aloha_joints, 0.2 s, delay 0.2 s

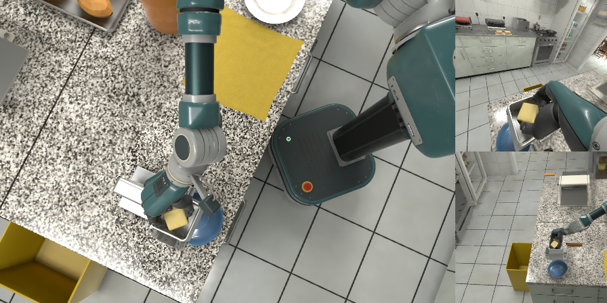R joints 105 30 -115 103 -122 41 -79, 593 53 1178, 0 43 -90, 100 1 0, 26, tips 15 16 124, 15 69 126, 6 45 63, -10 42 56, -22 42 51. Torso joints 885. Camera 481 68 2055, -5 -12 -99, -94 35 0
[1.826, 0.516, -2.007, 1.794, -2.135, 0.721, -1.372, 0.27, 0.015, 0.016, 0.124, 0.015, 0.069, 0.126, 0.006, 0.045, 0.063, -0.010, 0.042, 0.056, -0.022, 0.042, 0.051, 0.885]

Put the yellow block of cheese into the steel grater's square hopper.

[1.818, 0.510, -2.028, 1.792, -2.165, 0.707, -1.344, 0.11, 0.016, 0.030, 0.122, 0.017, 0.056, 0.122, 0.006, 0.045, 0.063, -0.010, 0.043, 0.056, -0.022, 0.042, 0.051, 0.886]
